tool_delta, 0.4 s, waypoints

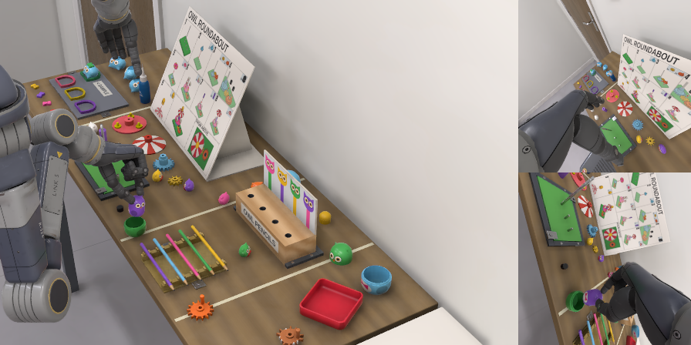R -253 1005 1371, 39 90 -21, 49 -1 87, 6, tips 16 32 123, 16 60 125, 6 45 63, -10 43 56, -22 41 51. L -266 812 1572, 17 98 -8, 31 -13 -94, 96, tips 15 12 123, 21 -106 124, 4 -106 125, -13 -107 122, -28 -104 102. Camera 1093, 0 57 82, 100 1 0

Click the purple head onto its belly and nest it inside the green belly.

R506485508506501511494t500508499i501492498m500499506r500498505l501499505 L500500500500500500500
